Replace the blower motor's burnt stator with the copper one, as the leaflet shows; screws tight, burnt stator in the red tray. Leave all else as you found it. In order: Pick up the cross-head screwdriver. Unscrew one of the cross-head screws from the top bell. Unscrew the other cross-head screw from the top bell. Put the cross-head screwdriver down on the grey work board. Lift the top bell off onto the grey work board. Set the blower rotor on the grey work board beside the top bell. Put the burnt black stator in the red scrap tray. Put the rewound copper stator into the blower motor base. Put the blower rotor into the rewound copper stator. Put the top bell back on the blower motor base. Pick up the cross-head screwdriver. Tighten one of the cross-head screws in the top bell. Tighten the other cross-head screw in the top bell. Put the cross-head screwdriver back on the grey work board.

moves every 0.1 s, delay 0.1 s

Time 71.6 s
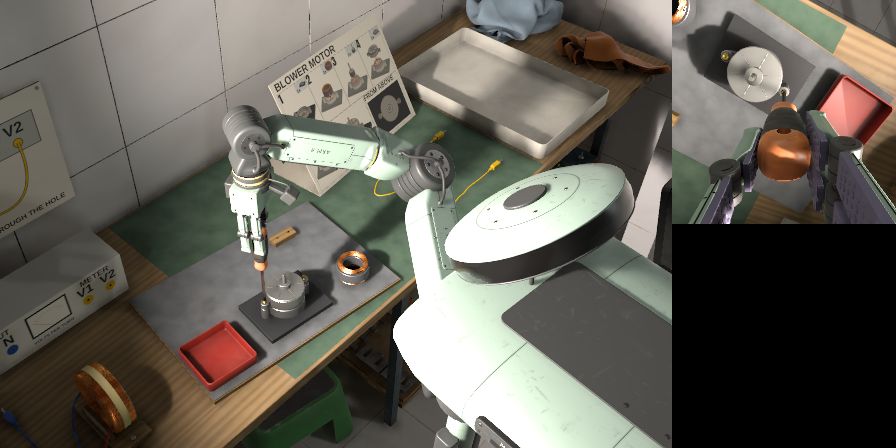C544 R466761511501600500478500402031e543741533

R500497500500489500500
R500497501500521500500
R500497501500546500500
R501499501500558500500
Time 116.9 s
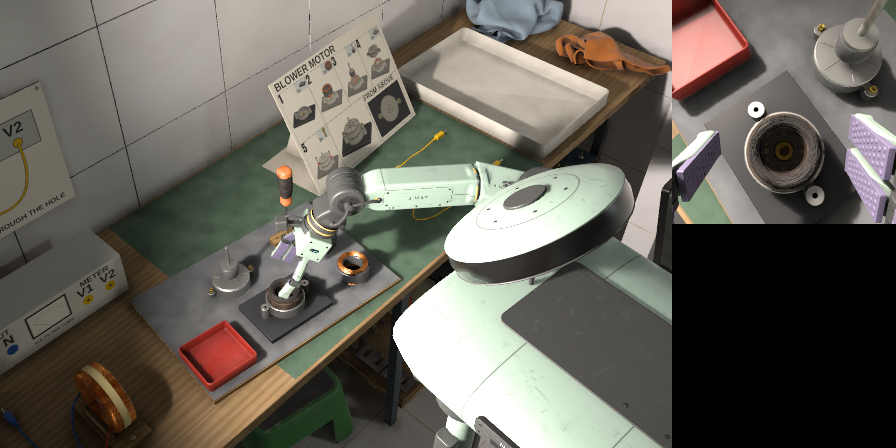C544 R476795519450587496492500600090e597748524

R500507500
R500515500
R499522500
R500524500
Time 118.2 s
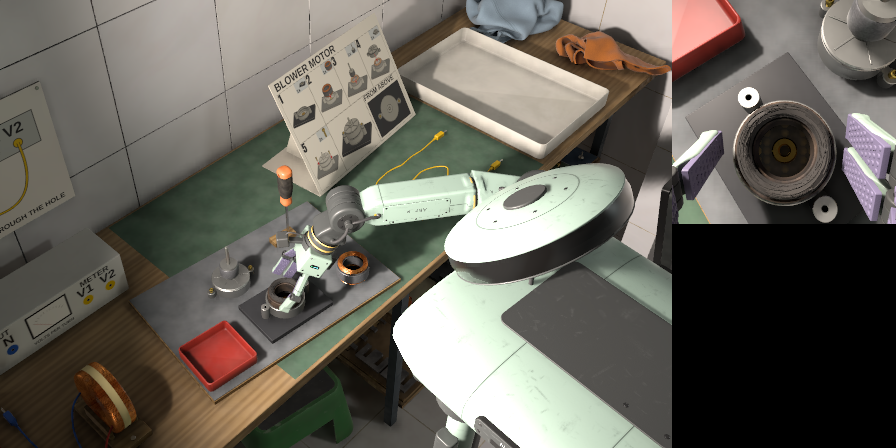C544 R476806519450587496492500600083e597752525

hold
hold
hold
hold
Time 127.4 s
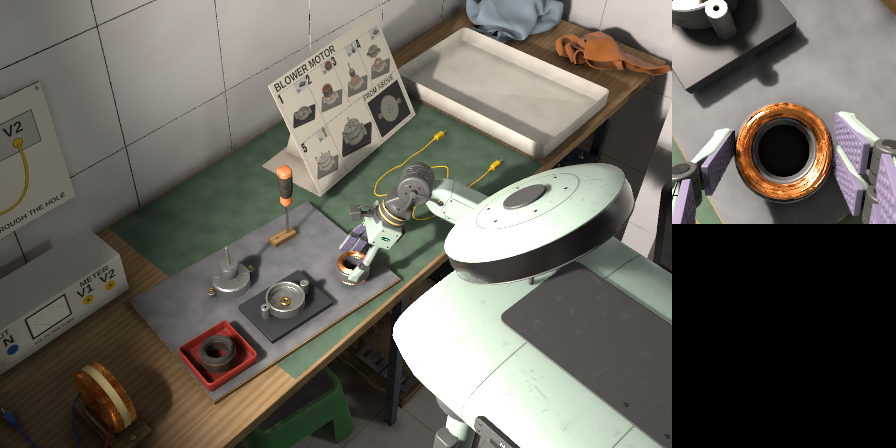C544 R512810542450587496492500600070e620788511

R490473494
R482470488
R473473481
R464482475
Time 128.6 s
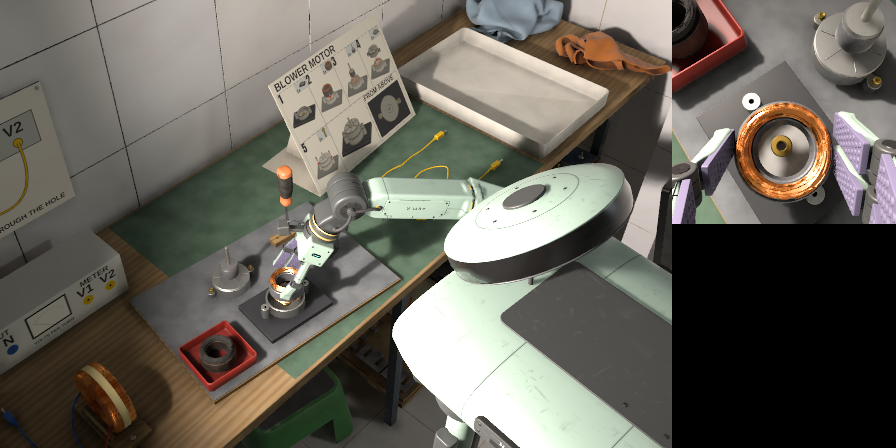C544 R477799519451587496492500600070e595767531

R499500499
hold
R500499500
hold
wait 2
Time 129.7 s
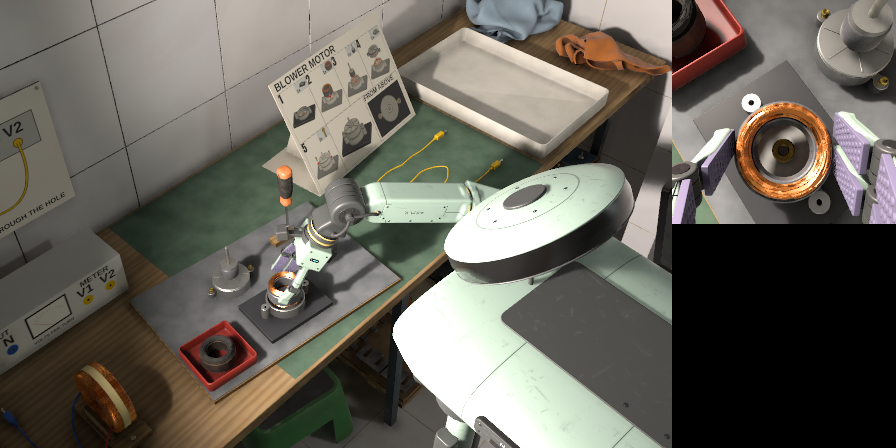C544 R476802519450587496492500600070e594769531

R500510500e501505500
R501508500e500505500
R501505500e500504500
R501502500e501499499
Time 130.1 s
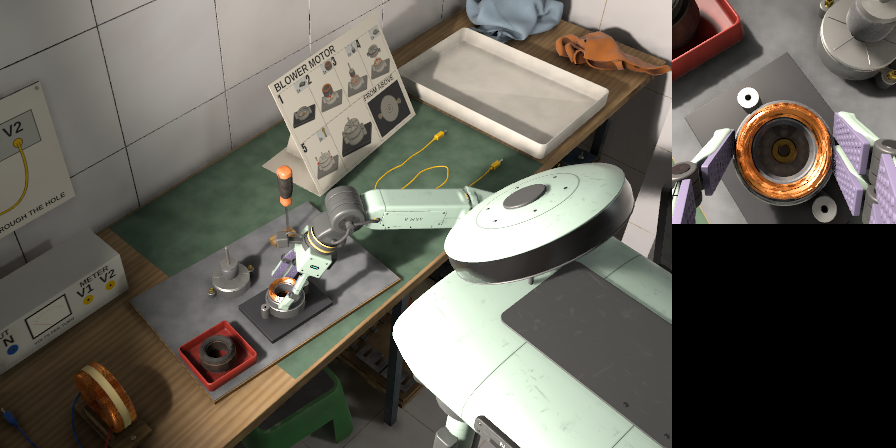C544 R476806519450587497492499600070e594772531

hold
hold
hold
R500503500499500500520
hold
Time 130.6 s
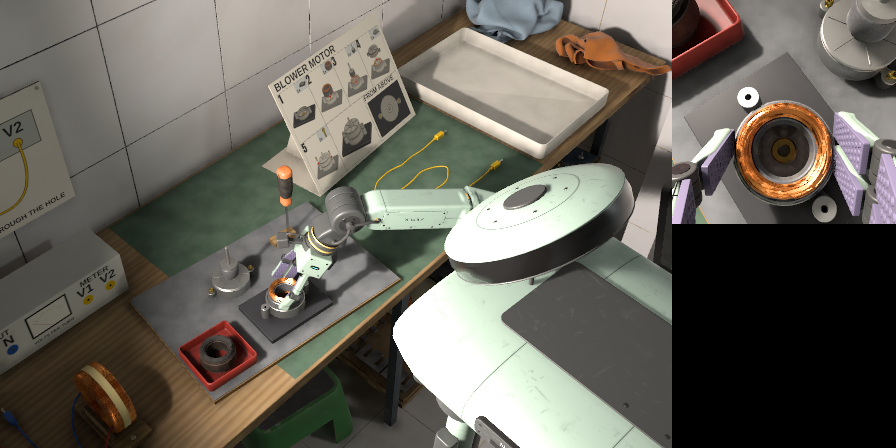C544 R476806519450587497492499600070e595771531

hold
hold
hold
hold
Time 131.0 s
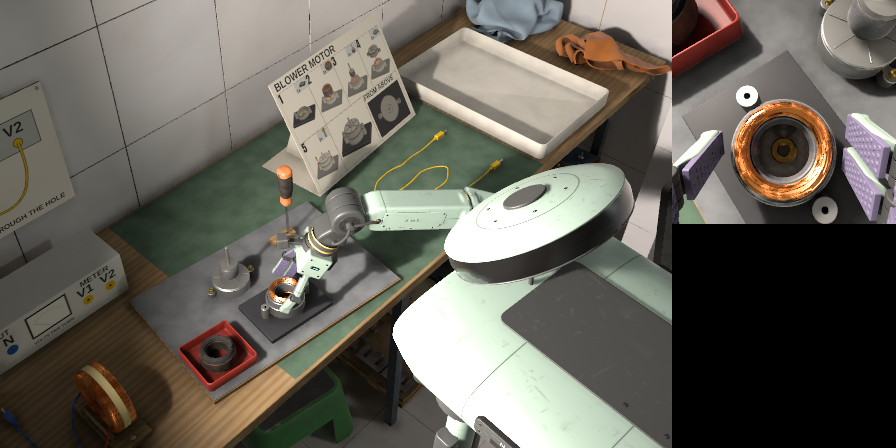C544 R476807519450587496492500600090e595772531

hold
hold
R500494500
R500487500500500500496
R497479503
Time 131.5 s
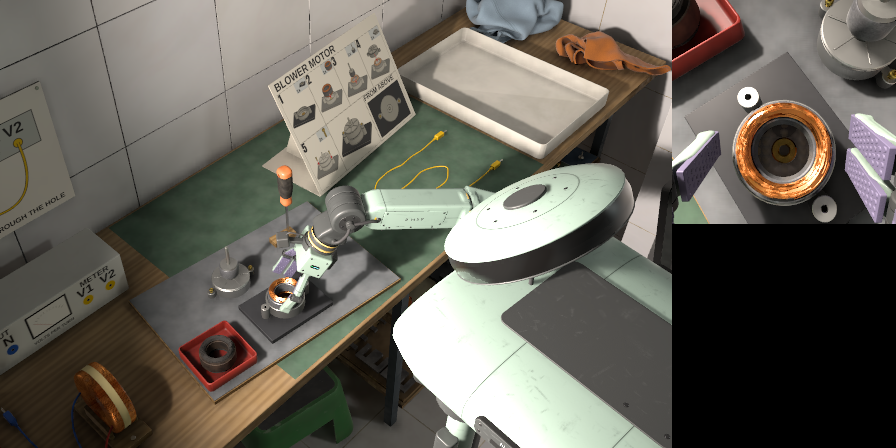C544 R476805519450587496492500600090e595771531

R493475507500500501483
R489478513500500502500
R485482517500500503478
R482485520499500504500
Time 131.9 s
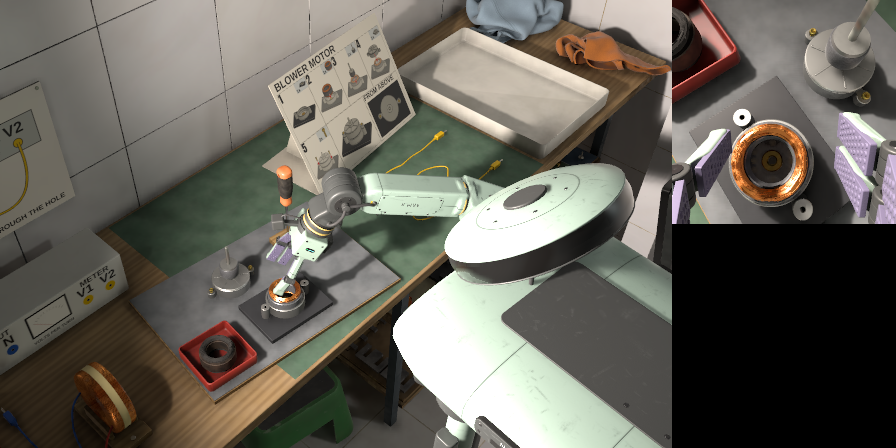C544 R473796522448586496492500600072e592767532

R481487521499500504480
R479490521500500504500
R478492519500500503478
R476496516500500502500
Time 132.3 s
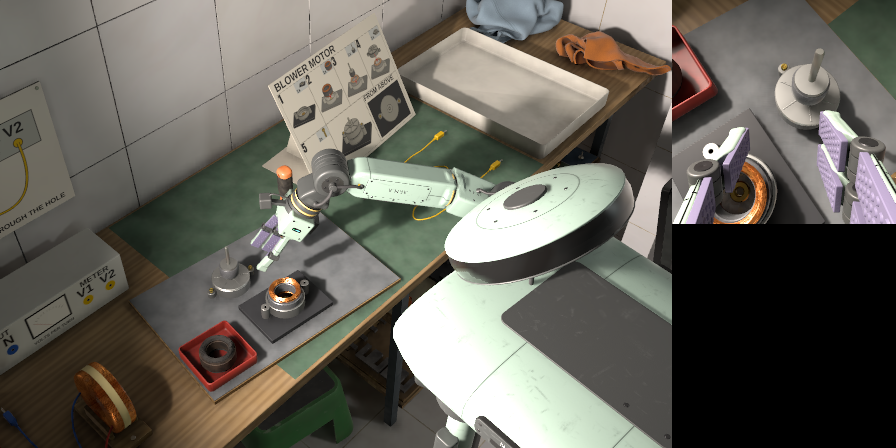C544 R464791531444583495491500600046e586767535

R476499513501500501490
R481502508501500501500
R488501505
R495500502
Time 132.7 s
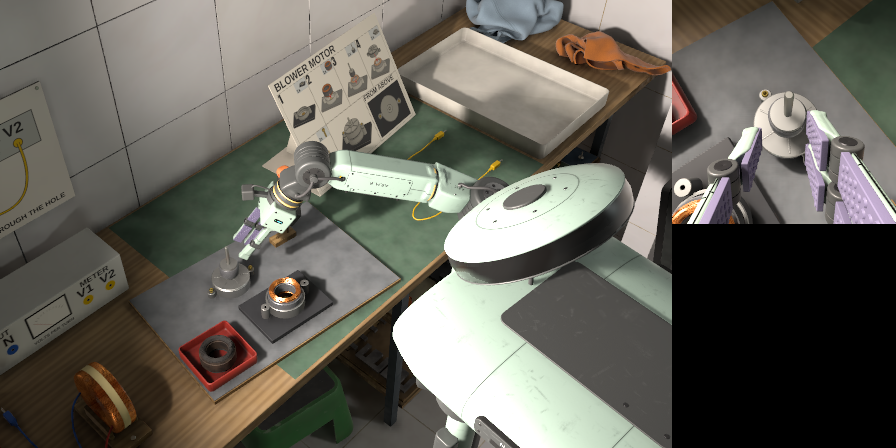C544 R456791536443582495491500600032e577767538

R497500501
hold
hold
hold
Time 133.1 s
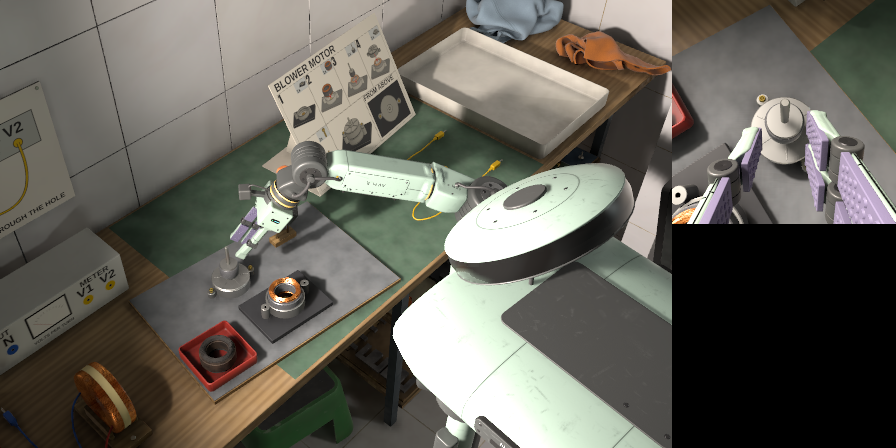C544 R455791536443582495491500600032e576767538

R495504500
R489508500
R483513499
R481514498
R484511498
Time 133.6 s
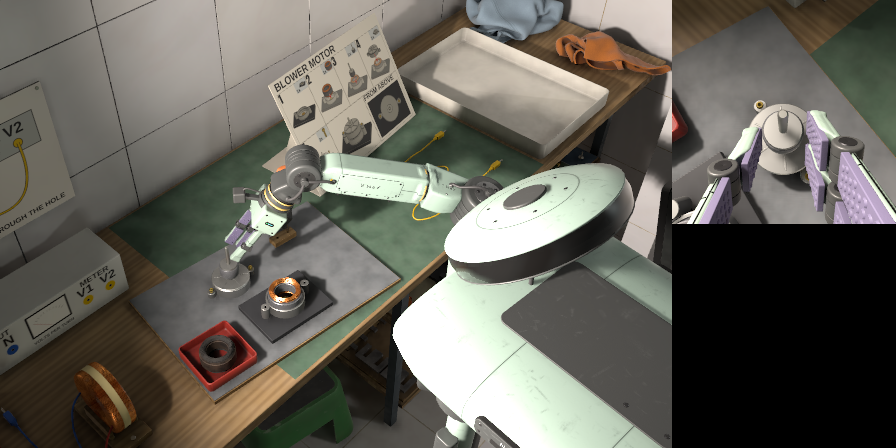C544 R451794536443582495491500600032e573768539

R490506499
R496502500
hold
hold
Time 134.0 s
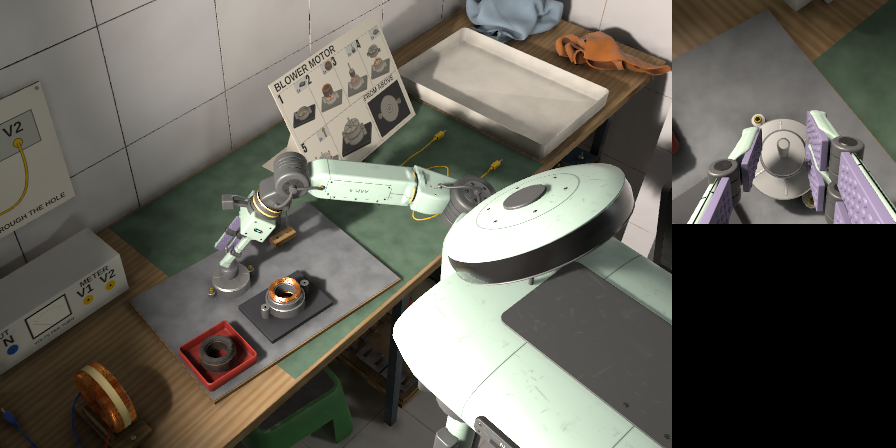C544 R446797536443582495491500600032e569768540

R500500499500500500467
hold
R500500500
hold
hold
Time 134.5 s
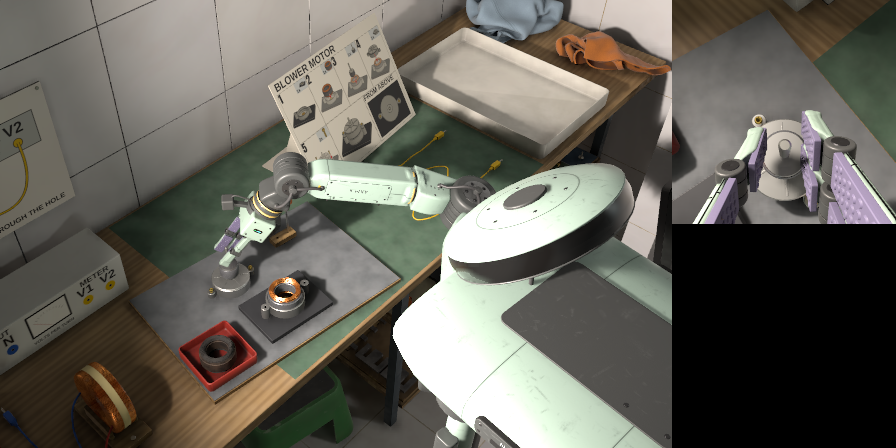C544 R446797535443582495491500600021e569768540

hold
hold
hold
hold
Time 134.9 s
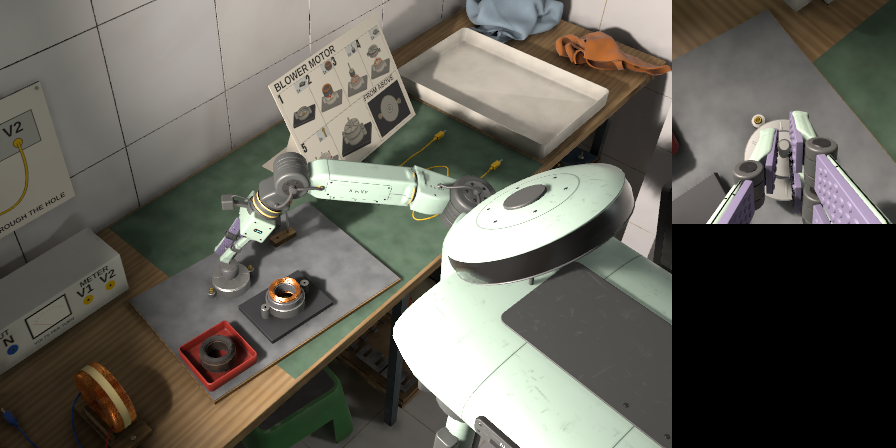C544 R446797536443582495491500600007e569768540

hold
R500498500
R500495500
R501487499
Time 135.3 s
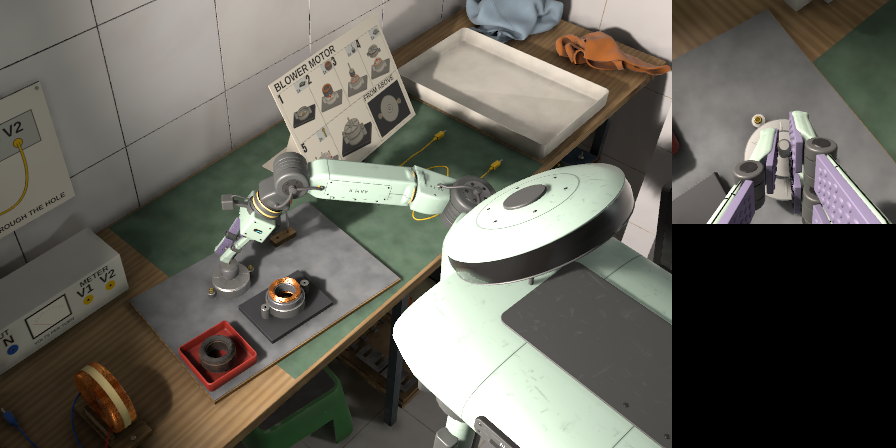C544 R446797536443582495491500600007e569768540

R503480498
R510476494
R519477490
R530481484
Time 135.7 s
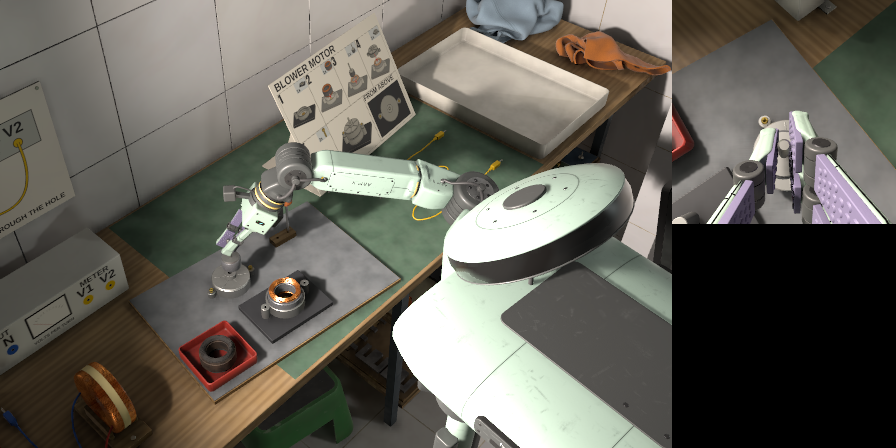C544 R448789534443582495491500600007e569765539

R538488480
R542495477
R543499476
R538502479
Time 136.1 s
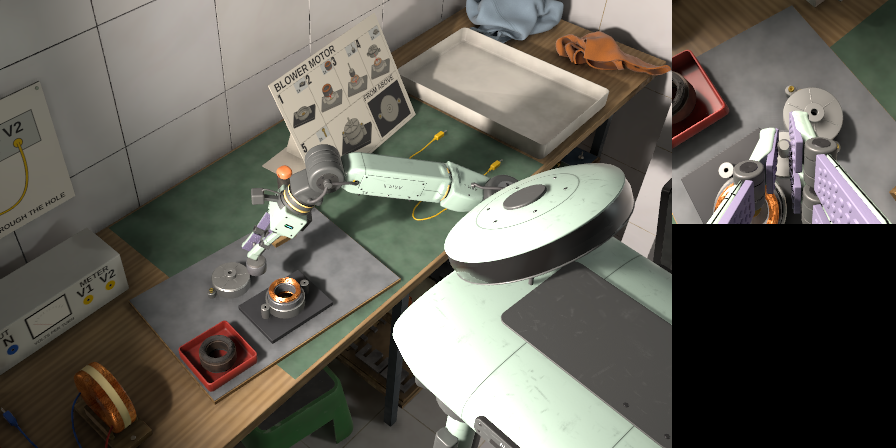C544 R464785525443582496492499600007e582764535

R530504484
R519504489
R510503494
R504502498
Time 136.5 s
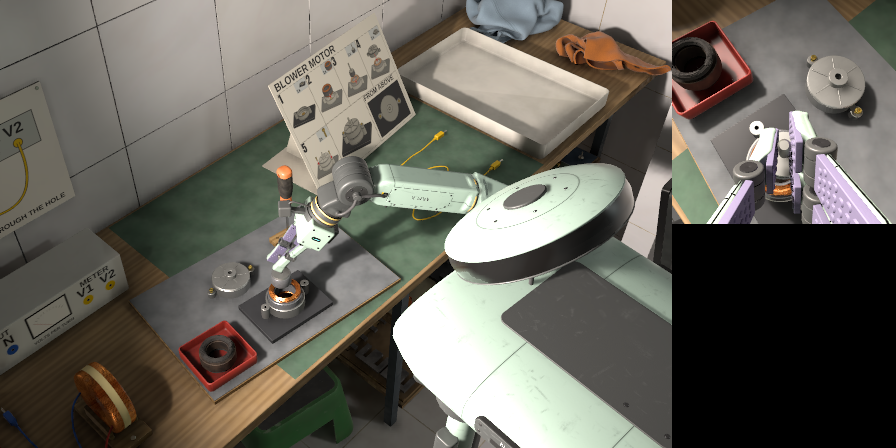C544 R475786519443582495491500600007e595766531

R502501499
hold
R501499500
R501499500
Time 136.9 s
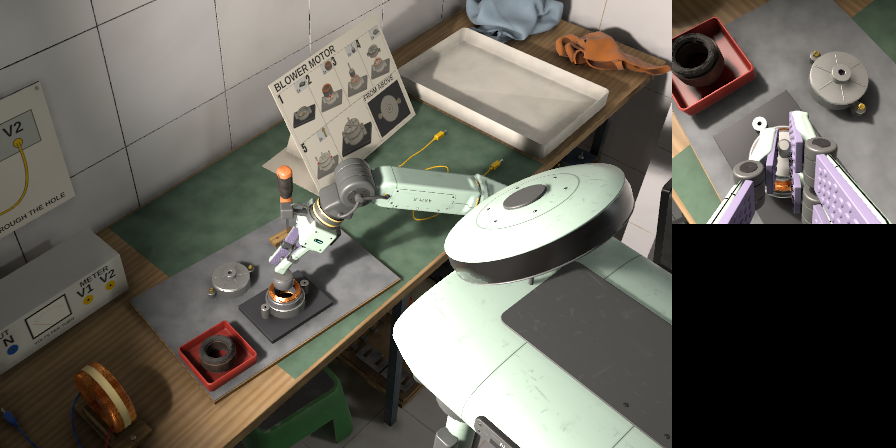C544 R476787519443582495491500600007e595767530

hold
hold
R500503500
R501507499501500500500
R501512499
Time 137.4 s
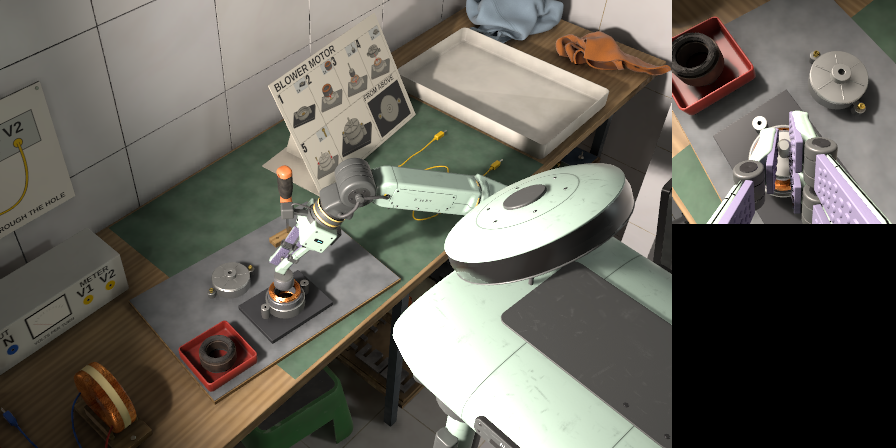C544 R476787519443582495491500600007e596767530

R501516500
R500518500
R500517500
R500513500
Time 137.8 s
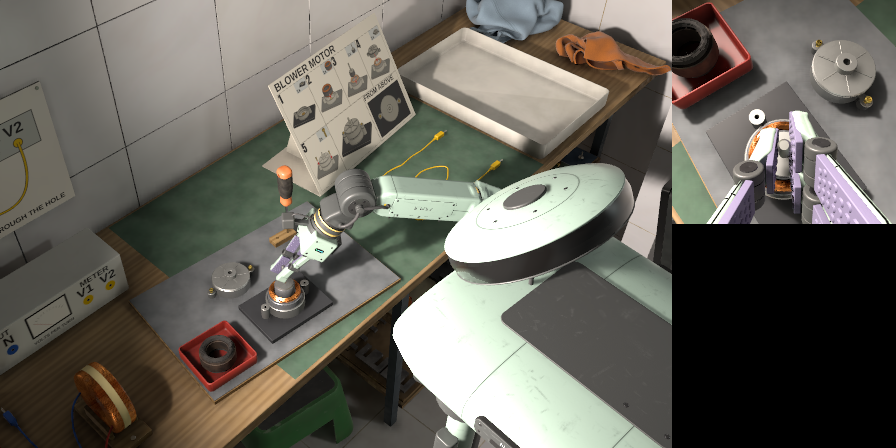C544 R476794518443582496491499600007e597771530

R501511500
R501509500
R501506500
R500502500
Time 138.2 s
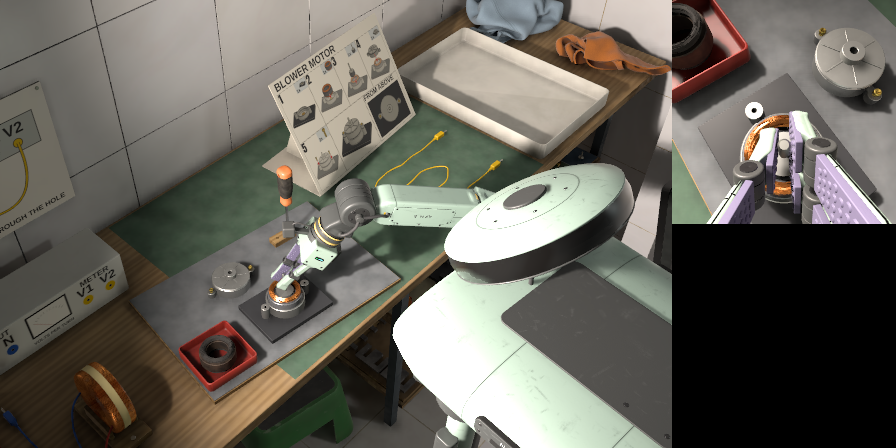C544 R476799519443582496491499600007e598773530

hold
hold
R500503500500500499526
hold
hold
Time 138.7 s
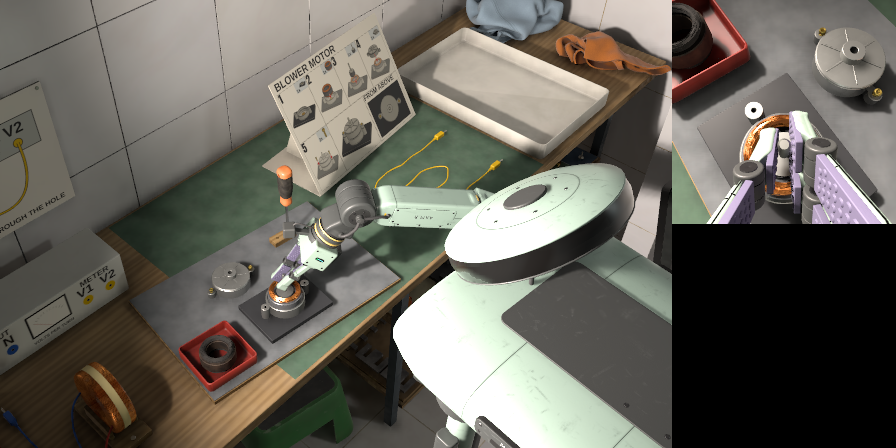C544 R476799519443582496491499600008e598773530

hold
hold
R500500501
hold
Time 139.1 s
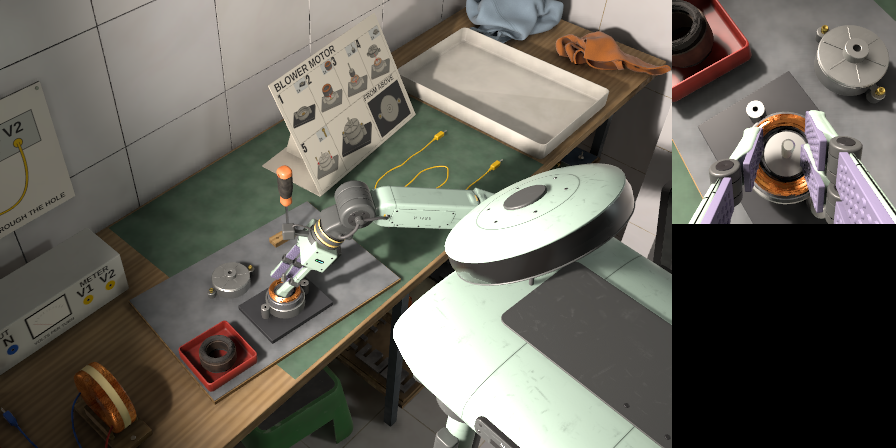C544 R476800518443582496491499600032e598773530

hold
hold
hold
R500493501
R500484501500500500503
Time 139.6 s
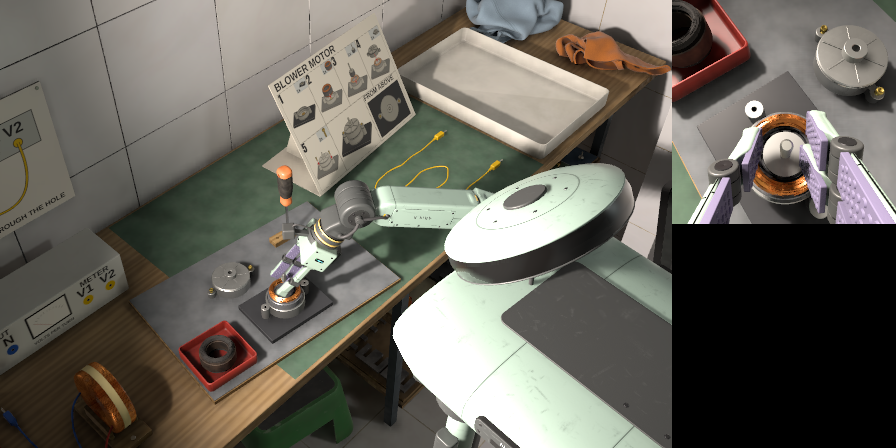C544 R476800518443582496491499600032e598773530

R497476501
R492473503500500500516
R485478507
R480487511500500500524
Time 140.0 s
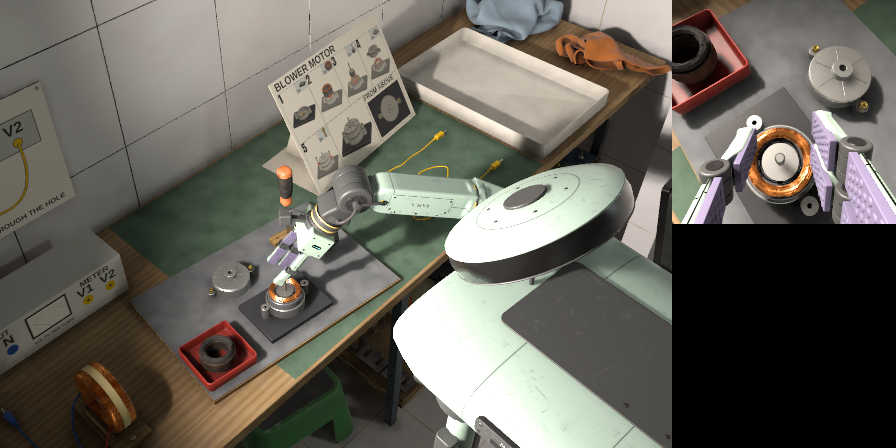C544 R474790520443582496491499600044e595769531

R475497514
R473503515500500500522
R471509516
R469513517500500501523
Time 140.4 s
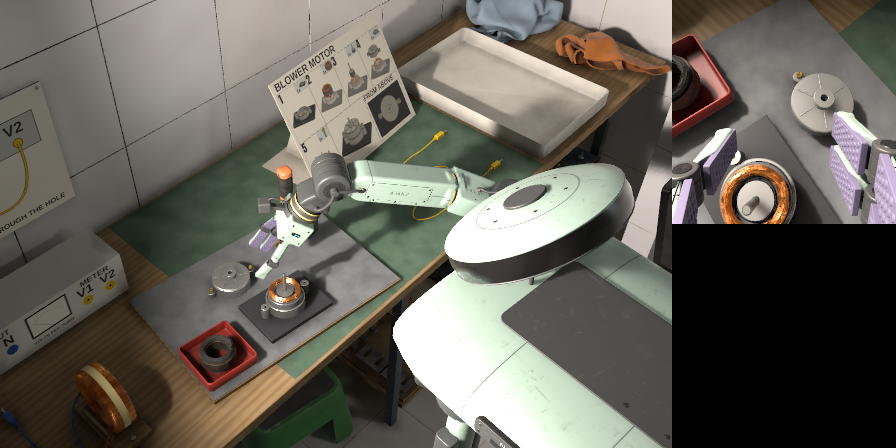C544 R464789525444582495491500600072e586765535

R468516517
R470517516500501500514
R472520515
R477522513
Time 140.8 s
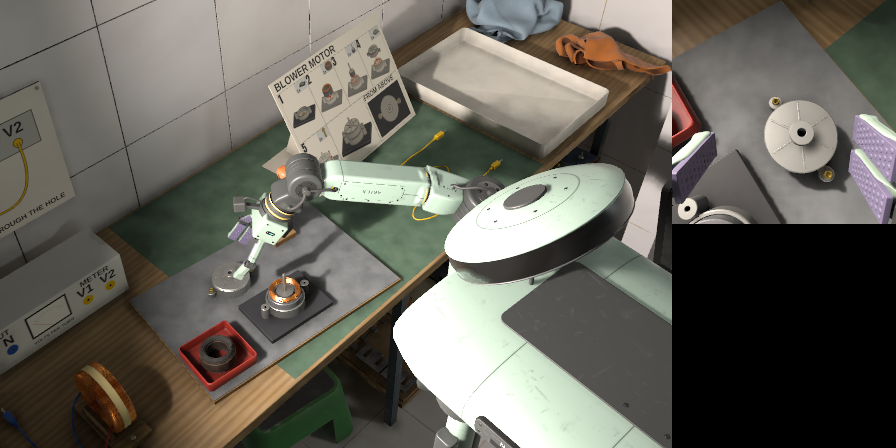C544 R451796532444582495491500600098e574767538

R486519508500500501500
R493513504
R497508502
hold
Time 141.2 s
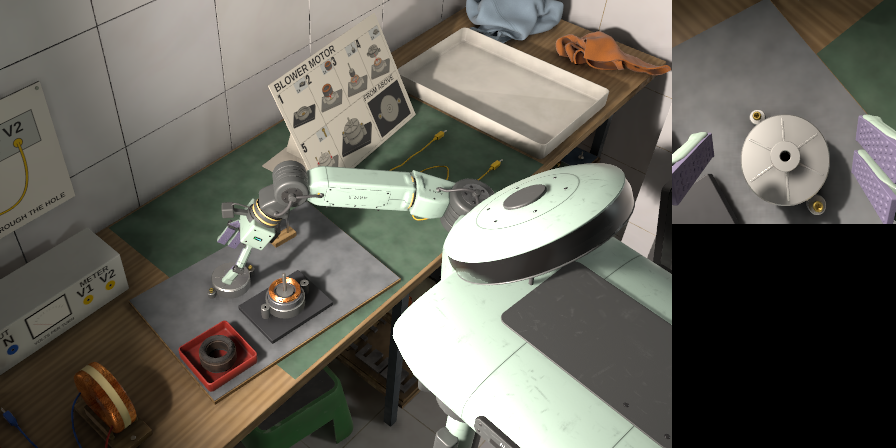C544 R445803535443582495491500600099e569771540

R499501500
R499500500e498505501
Re499505501
hold
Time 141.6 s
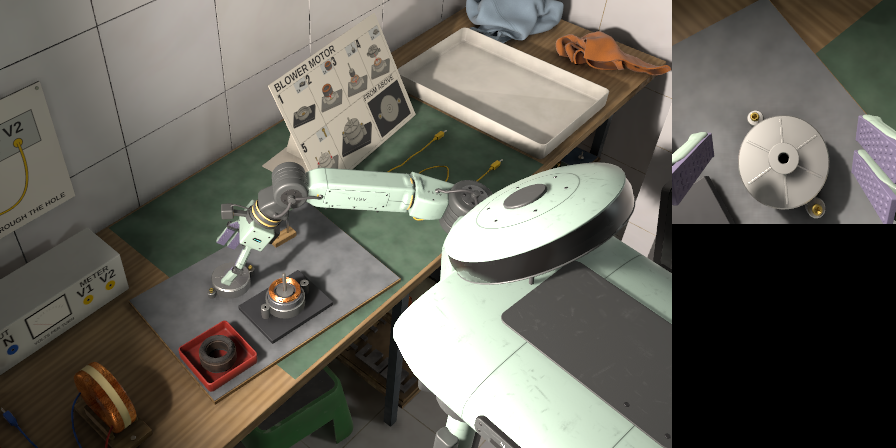C544 R445803535443582495491500600099e568772540

hold
hold
R501508500
R501516500
R500525500
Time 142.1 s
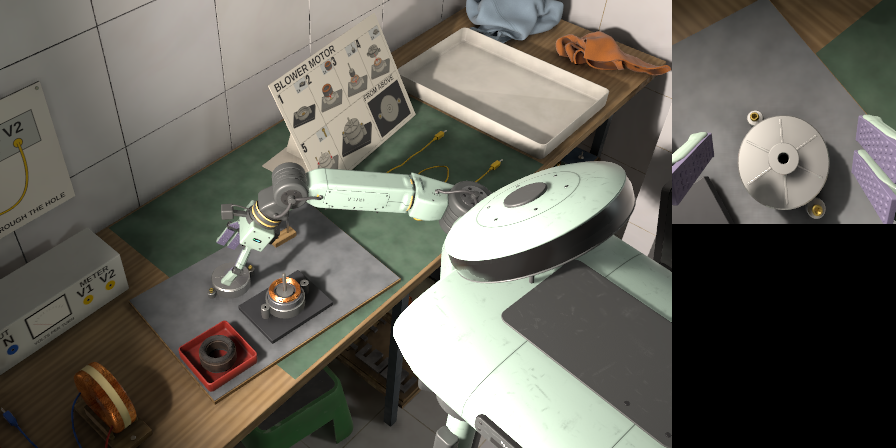C544 R445804535443582495491500600099e568773540

R500528499
R500523499
R501513500
R500505500
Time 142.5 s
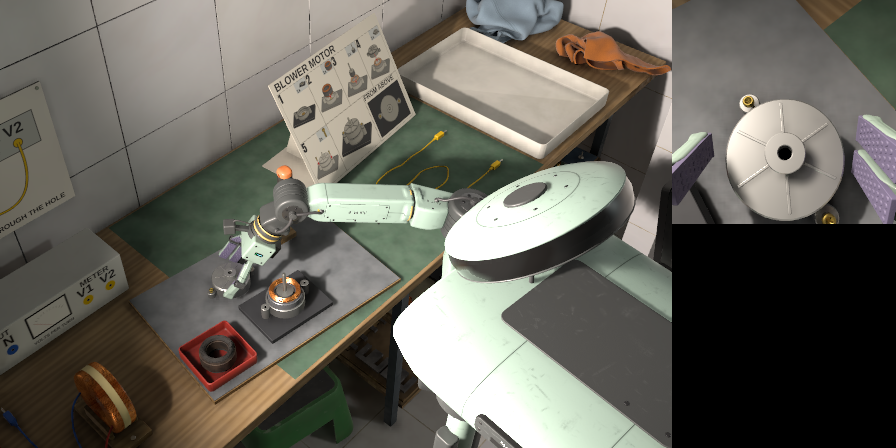C544 R445814535443582495491500600099e569778540

R500502500
hold
R500500500500500500469
hold
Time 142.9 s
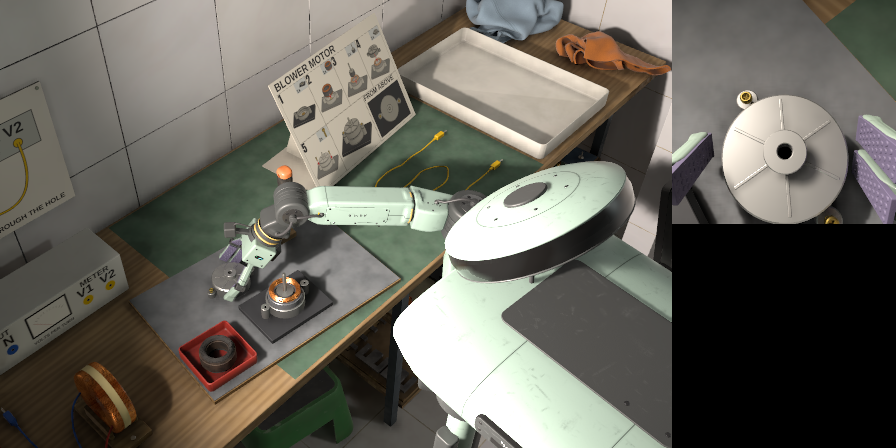C544 R445816535443582495491500600099e570778540

hold
hold
hold
hold
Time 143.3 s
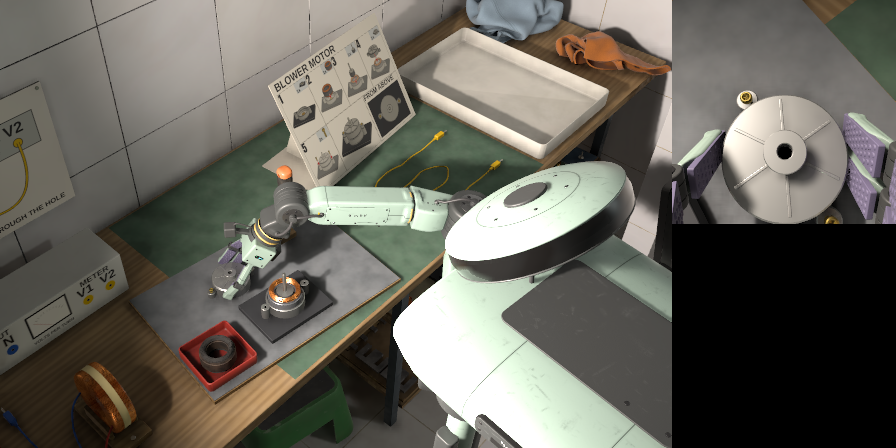C544 R445816535443582495491500600080e570778540

hold
hold
hold
hold
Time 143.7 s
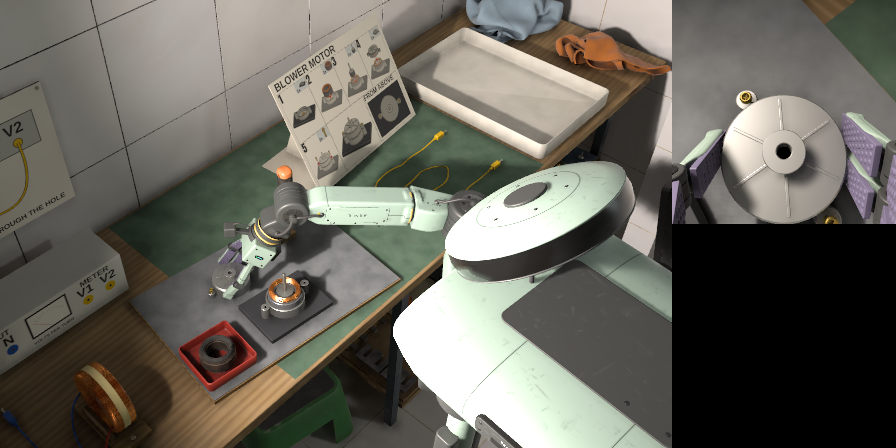C544 R445816535443582495491500600080e570778540

R500496500
R500490500
R501478500500501500500
R502467499
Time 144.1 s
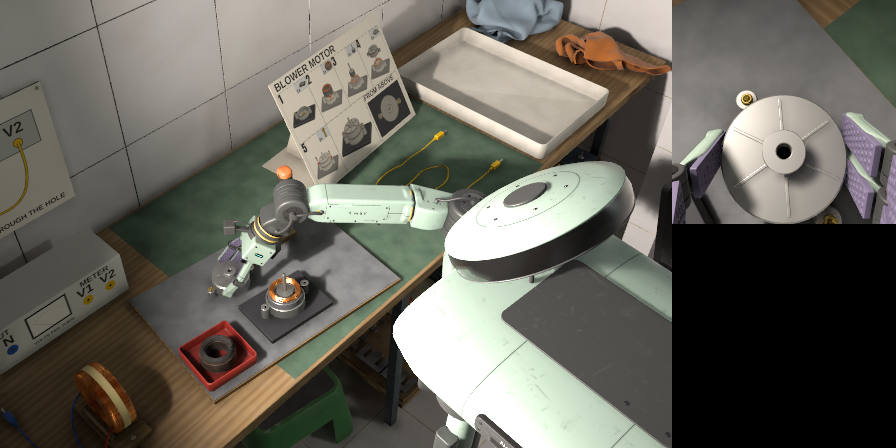C544 R445813535443582495491500600080e569778540

R505456498
R507451496
R515454492
R523463487
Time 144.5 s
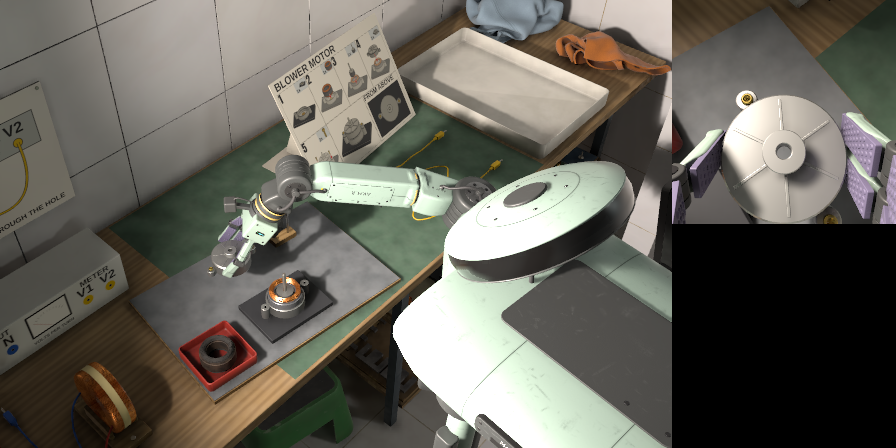C544 R448795534443582496492500600080e570769540

R533474482
R540485478
R542494477
R540501478
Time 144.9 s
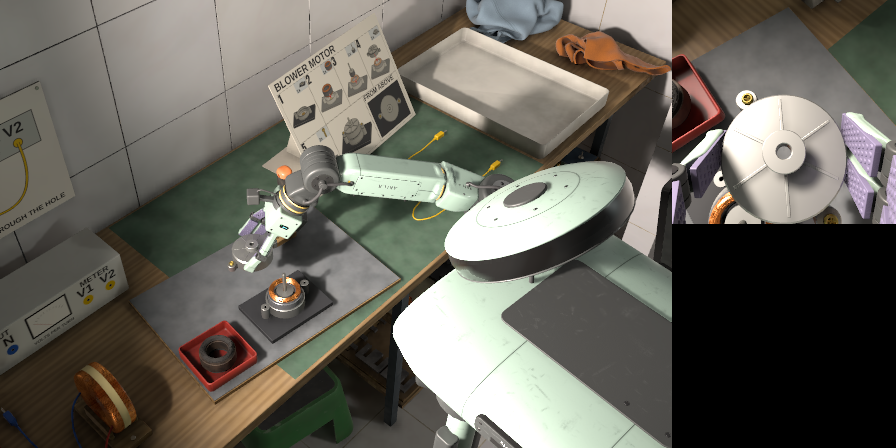C544 R462785526443582496493499600080e580764536

R532510482
R524516486
R514515492
R507511496
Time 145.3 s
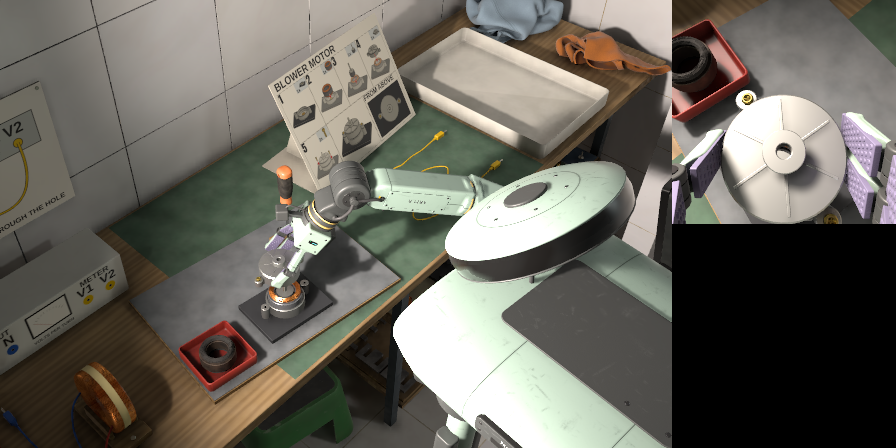C544 R474790519443582496493500600080e594768532

R503506499
R502503499
R501501500
hold
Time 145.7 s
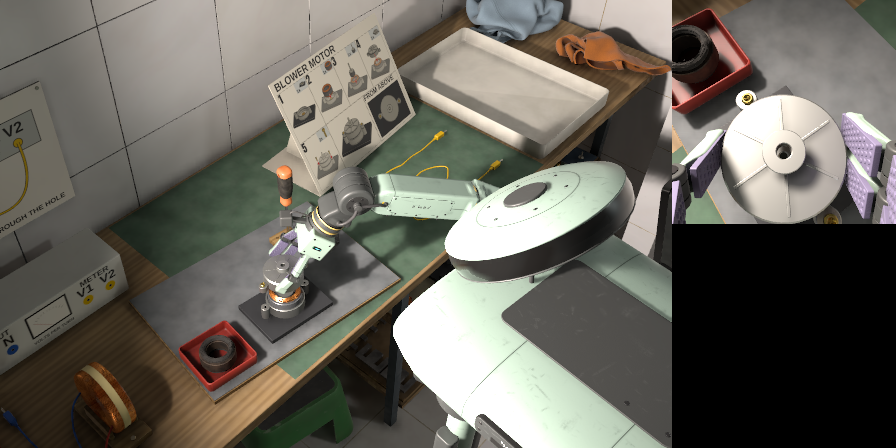C544 R475792519443582495492500600080e596770531

R500500500
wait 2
R500503500
R500507500
R500512500
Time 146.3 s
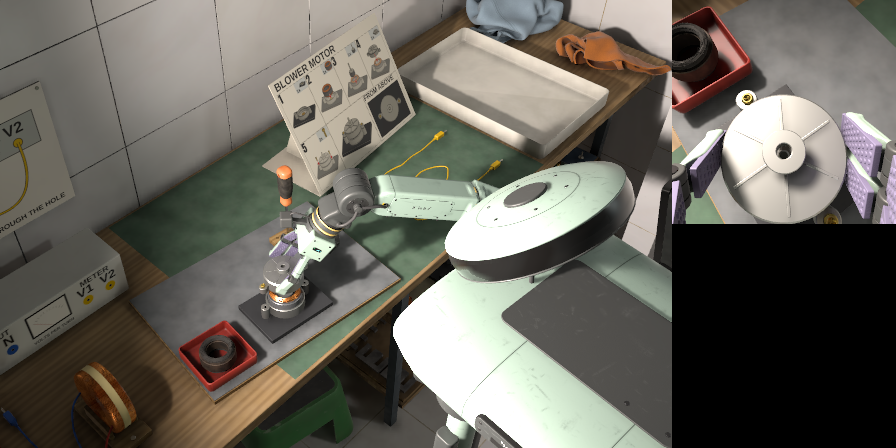C544 R475793519443582495492500600080e596770531

R500516500
R500518500
R501518500
R501516499
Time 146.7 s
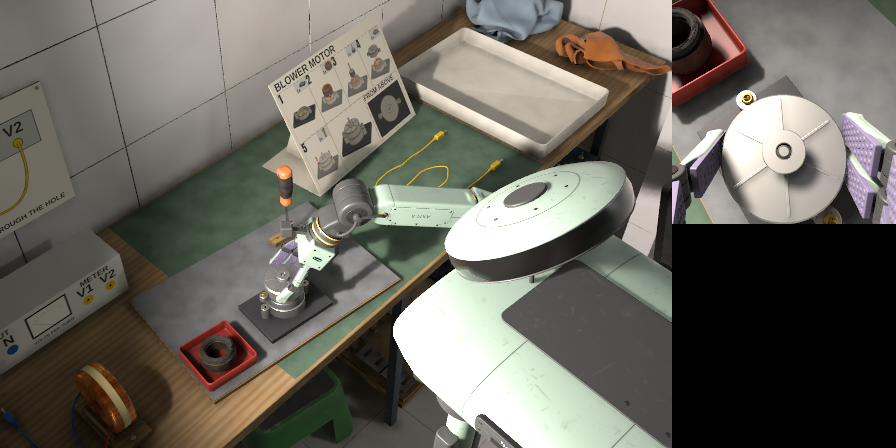C544 R475800519443582495492500600080e597774530

R500512500
R500509500
R501506500
hold
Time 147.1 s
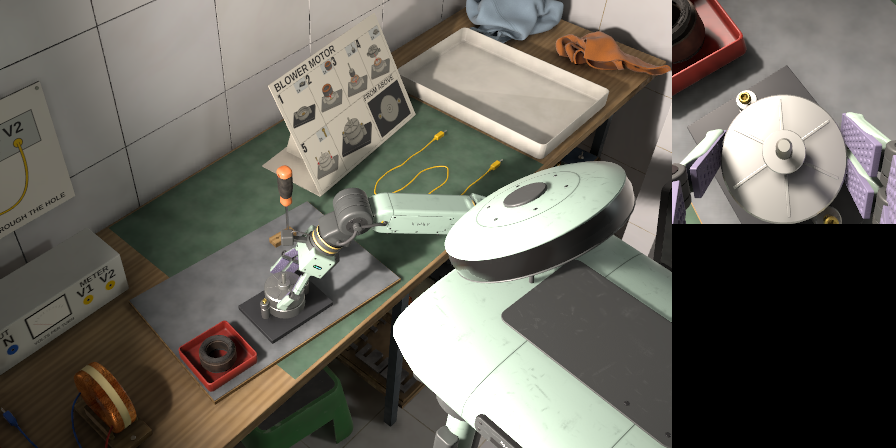C544 R475805519443582496492500600080e598776530

hold
R500503500500499500519
hold
hold
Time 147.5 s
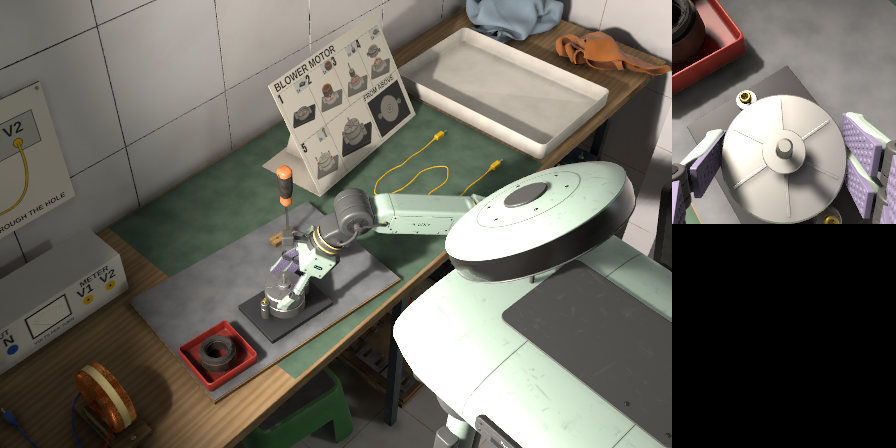C544 R475805519442582495492500600081e598777530

hold
hold
hold
hold
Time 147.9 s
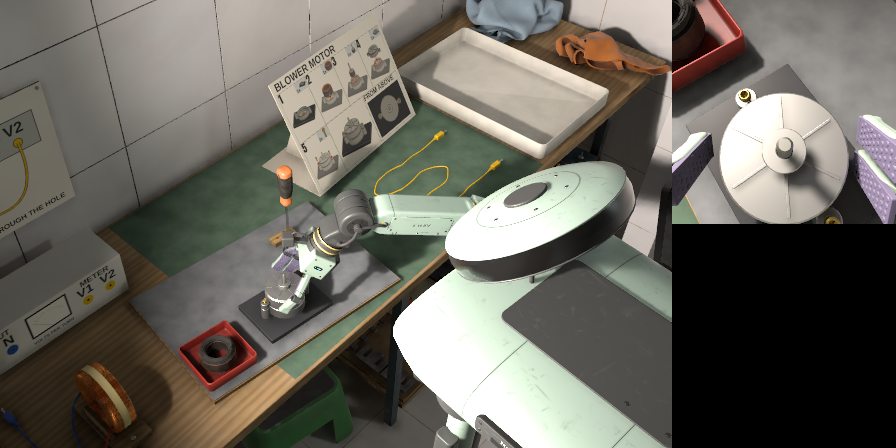C544 R475805519442582495491500600099e598777530

hold
R500492500
R500483500
R501470502500500499500
R503463506500499498495
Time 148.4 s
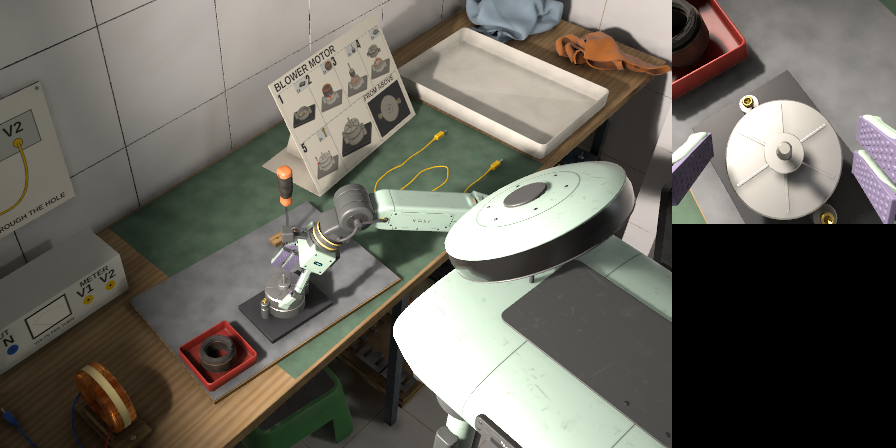C544 R475801519443582495491500600099e597775530

R510463517501496496500
R516471530503492493489
R523479544505489490500
R528486553505487487489
